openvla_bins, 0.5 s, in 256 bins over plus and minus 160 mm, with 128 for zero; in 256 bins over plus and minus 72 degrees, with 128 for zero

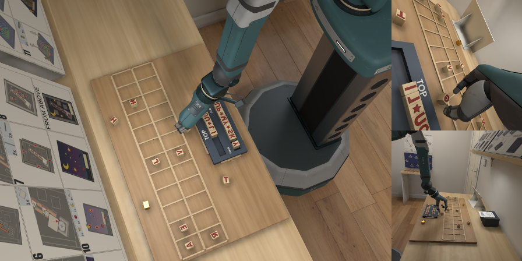R -28 -21 1253, -21 21 95, -67 68 -30, 19, tips 15 23 125, 16 71 126, 6 44 74. Base. Camera 1206, 2 -39 -92

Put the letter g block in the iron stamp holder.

128 137 140 128 128 128 34 128 133 128 127 122 128 128 128 128 128 128 128
